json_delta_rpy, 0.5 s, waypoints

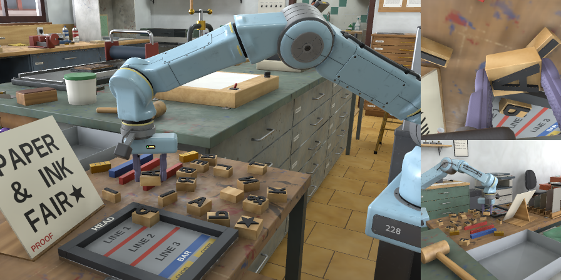R 522 -475 62, 0 0 -100, -68 73 0, 41. Base. Camera 1044 132 388, -74 -60 -30, -63 78 0

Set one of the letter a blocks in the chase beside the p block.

{"arm": {"position": {"x": 97.9, "y": 62.8, "z": -4.7}, "rotation": {"roll": -0.6, "pitch": 0.0, "yaw": -30.6}, "grip": 0.49}, "base": {"forward": -0.1, "left": 0.0, "turn_left": 0.0}}
